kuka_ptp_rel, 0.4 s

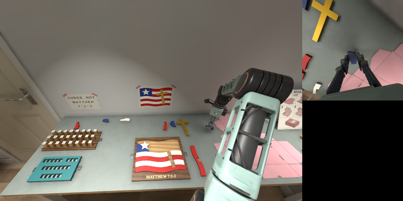R joints 35 47 8 81 -8 52 -76, 541 -290 869, 1 -1 -100, 78 -62 1, 28. Torso joints 341. Base. Camera 7 135 1491, 80 0 -60, 0 -100 0

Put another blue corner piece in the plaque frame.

PTP_REL {A1 -13.67, A2 -10.44, A3 -6.70, A4 16.07, A5 6.03, A6 -6.13, A7 36.01}
GRIP(18.1)
